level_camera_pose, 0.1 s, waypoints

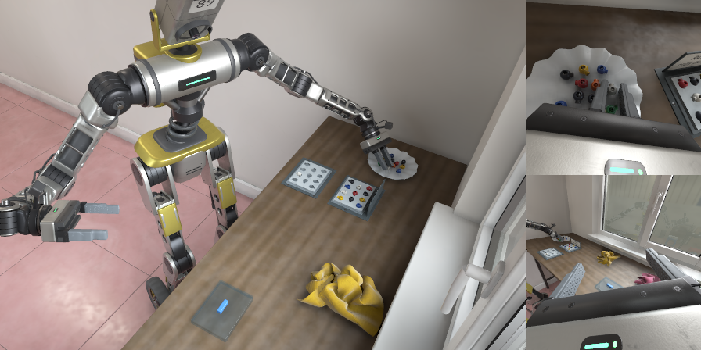R -310 726 639, 99 7 7, 9 -36 -93, 110. L 517 1058 1251, 46 61 -64, -81 0 -58, 21. Base. Camera 1821, 3 67 74, 100 -4 0
R423682410599507507509464407110 L629765563546561436419500442021 B500500500

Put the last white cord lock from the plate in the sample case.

L629764563545562436418500442021
